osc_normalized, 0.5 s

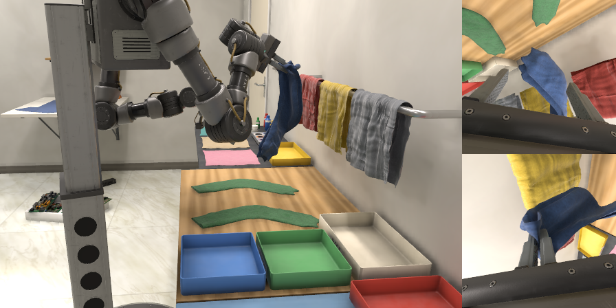R 530 -102 461, 88 3 -47, -47 12 -87, 6. L 418 5 236, 70 -46 -54, 71 51 48, 97. Base. Camera -136 -1211 537, 38 88 -28, 92 -39 1

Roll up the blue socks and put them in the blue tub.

[0.035, -0.041, 0.004, -0.001, -0.001, -0.073, 0.94, -0.012, -0.114, 0.011, -0.015, 0.026, 0.130, -0.86, 0.000, 0.000, 0.000]
